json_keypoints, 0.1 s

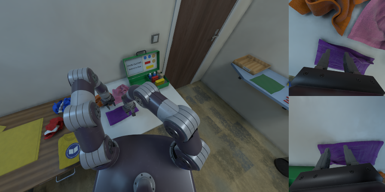R 383 121 83, 4 3 -100, -63 78 0, 43. L 439 294 83, -3 -3 -100, 63 -78 0, 43. Base. Head 0 54. Camera 15 2 834, 58 0 -81, 0 -100 0
{"right": {"points": [378.7, 117.6, 203.0, 402.8, 96.5, 83.1, 363.2, 145.8, 83.2]}, "left": {"points": [443.0, 297.7, 202.9, 459.0, 269.4, 83.1, 419.1, 318.7, 82.9]}, "base": [0.0, 0.0, 0.000], "head": [0.001, 0.950]}

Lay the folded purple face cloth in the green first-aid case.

{"right": {"points": [375.6, 128.7, 199.1, 399.0, 106.9, 79.2, 360.7, 157.2, 79.3]}, "left": {"points": [447.1, 286.5, 198.8, 462.2, 257.7, 79.0, 423.6, 308.0, 78.8]}, "head": [-0.001, 0.949]}
